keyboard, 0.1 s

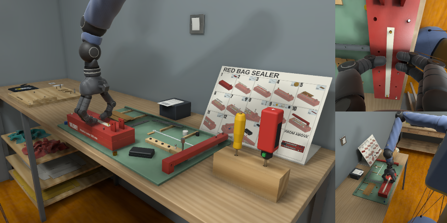R -272 330 926, 2 100 2, -70 3 -71, 22, tips 0 -23 159, 15 21 160, -15 22 160. Camera 406, 0 30 95, 100 0 0

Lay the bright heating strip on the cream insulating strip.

> r7
